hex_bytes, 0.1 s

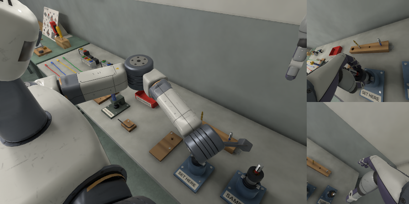R 273 189 307, 0 100 0, 71 0 71, 96, tips 15 -12 123, 21 106 124, 4 106 125, -13 107 122, -28 104 102. L 116 544 339, 1 100 0, -11 0 -99, 39, tips 15 -19 124, 24 -72 125, 6 -73 125, -10 -41 66, -22 -39 60. Camera 674, -6 66 75, 100 8 0

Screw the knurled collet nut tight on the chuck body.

8008008008008008000008008008008008008008008008008008008008008008008008008008008008009CB8057D97FA800800800800800800800800800800800800
